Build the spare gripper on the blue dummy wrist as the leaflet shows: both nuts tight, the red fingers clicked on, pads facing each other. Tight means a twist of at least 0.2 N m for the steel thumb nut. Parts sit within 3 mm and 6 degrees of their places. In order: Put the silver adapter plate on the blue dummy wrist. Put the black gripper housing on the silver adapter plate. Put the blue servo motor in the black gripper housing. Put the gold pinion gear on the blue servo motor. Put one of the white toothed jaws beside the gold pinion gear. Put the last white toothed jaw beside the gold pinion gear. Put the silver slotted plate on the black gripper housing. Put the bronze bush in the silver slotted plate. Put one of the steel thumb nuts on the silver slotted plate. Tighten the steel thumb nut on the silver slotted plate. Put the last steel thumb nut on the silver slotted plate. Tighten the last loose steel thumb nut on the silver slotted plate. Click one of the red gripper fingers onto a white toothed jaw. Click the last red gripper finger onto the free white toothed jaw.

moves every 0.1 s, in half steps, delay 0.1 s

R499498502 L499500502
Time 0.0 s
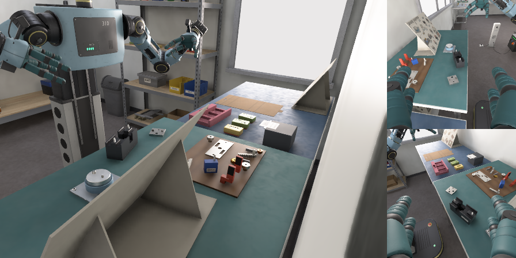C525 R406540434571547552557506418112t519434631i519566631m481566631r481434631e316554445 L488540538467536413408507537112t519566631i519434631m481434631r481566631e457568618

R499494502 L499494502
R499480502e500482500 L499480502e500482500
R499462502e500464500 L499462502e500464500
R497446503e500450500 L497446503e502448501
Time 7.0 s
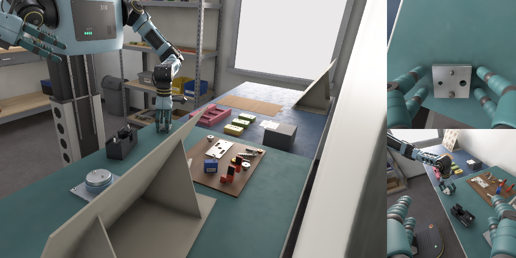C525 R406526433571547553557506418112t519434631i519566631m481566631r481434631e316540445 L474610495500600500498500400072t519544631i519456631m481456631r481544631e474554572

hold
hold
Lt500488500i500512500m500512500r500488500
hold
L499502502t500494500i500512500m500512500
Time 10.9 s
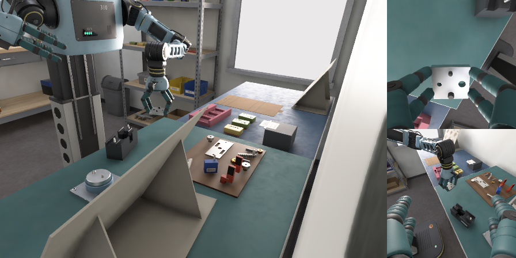C525 R406526433571547553557506418112t519434631i519566631m481566631r481434631e316540445 L469588486500600500401500515051t519532630i519465631m481466631r481533631e484538561

L499500504500500500500
hold
hold
L500500506
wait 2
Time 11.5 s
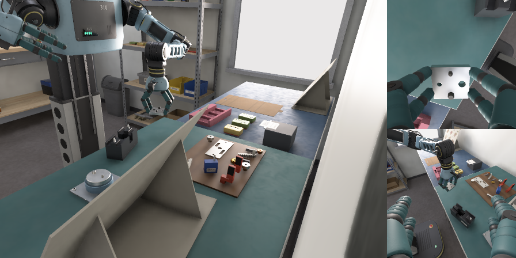C525 R406526433571547553557506418112t519434631i519566631m481566631r481434631e316540445 L469589486500600500401500515051t519532630i519465631m481466631r481533631e484538561

hold
E502500
E518502
E547505
E581508
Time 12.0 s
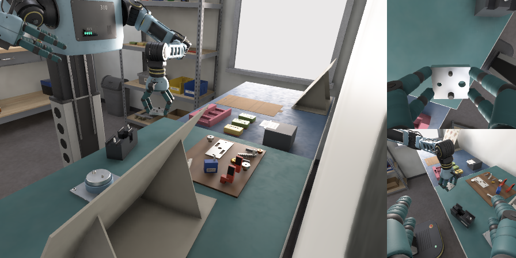C525 R406526433571547553557506418112t519434631i519566631m481566631r481434631e316540445 L469589486500600500401500515051t519532630i519465631m481466631r481533631e484538562

E608511
E621512
E618512
E597510
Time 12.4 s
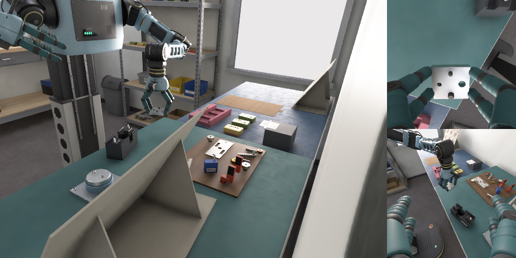C525 R406526433571547553557506418112t519434631i519566631m481566631r481434631e316540445 L469589486500600500401500515051t519532630i519465631m481466631r481533631e484538562

L499498502 E564507
hold
hold
hold
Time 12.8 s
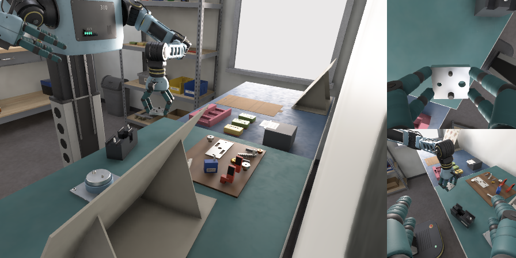C525 R406526433571547553557506418112t519434631i519566631m481566631r481434631e316540445 L469589486500600500401500515051t519532630i519465631m481466631r481533631e484538562

hold
hold
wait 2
B504497495
B514490483
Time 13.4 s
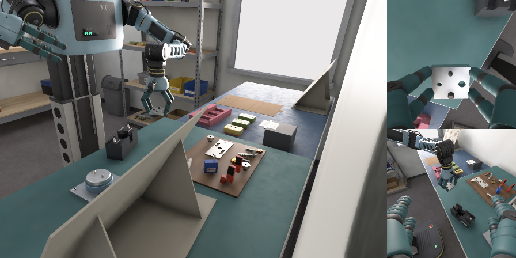C525 R406526433571547552557506418112t519434631i519566631m481566631r481434631e316540445 L469589486500600500401500515051t519532630i519465631m481466631r481533631e484538562

B525482469
B534474457
B541468448
B547464442
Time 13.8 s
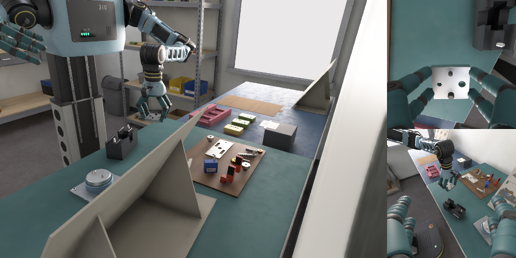C525 R399525418576548545548505412112t519434631i519566631m481566631r481434631e312539439 L467588464499600499403500525051t519532630i519465631m481466631r481533631e489538541

B549462439
B547462440
B543465444
B538471452
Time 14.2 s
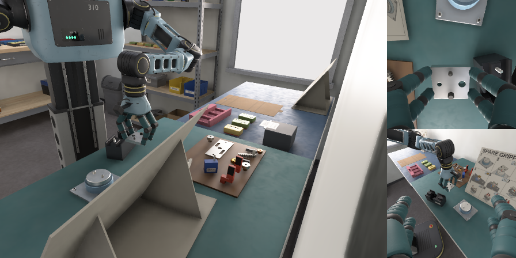C525 R384526390583547531532506405112t519434631i519566631m481566631r481434631e302540428 L459589423499600500409499542051t519532630i519465631m481466631r481533631e495538497

B530478463
B520485475
B509493489
hold
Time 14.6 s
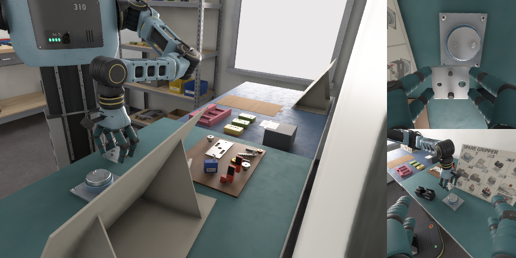C525 R373526376585547522522506403112t519434631i519566631m481566631r481434631e294540422 L451589402500600500414499551051t519532630i519465631m481466631r481533631e494538468

hold
L480508492 B500500500
L459520471500502500500
L445530460499504498500
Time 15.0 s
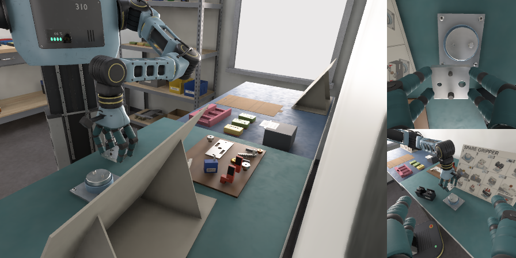C525 R373525378585547522522505403112t519434631i519566631m481566631r481434631e294540422 L450589402499600500414500551051t519532630i519465631m481466631r481533631e493538466

L445528465
L456526479
L473522491
L487520497
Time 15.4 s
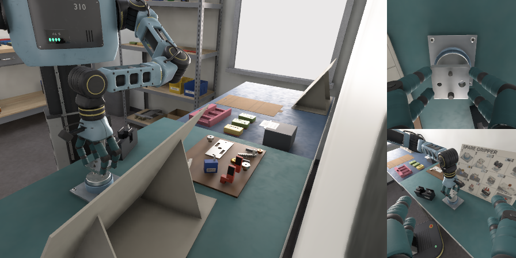C525 R373526377585547522522506403112t519434631i519566631m481566631r481434631e294540422 L441595396500600500415500553051t519532630i519465631m481466631r481533631e485539459

L495516498
L498514501
L499514503
L500514504
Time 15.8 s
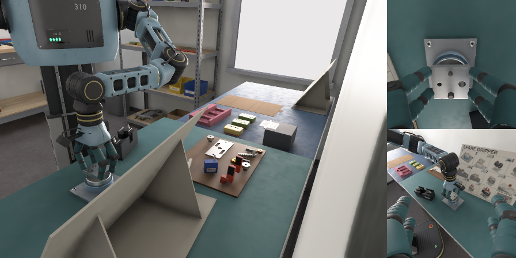C525 R373526377585547522522506403112t519434631i519566631m481566631r481434631e294539422 L440598395500600500415500553051t519532630i519465631m481466631r481533631e484540459

L502512504
L502512504t500491499i500516497m500516497
hold
L501510502
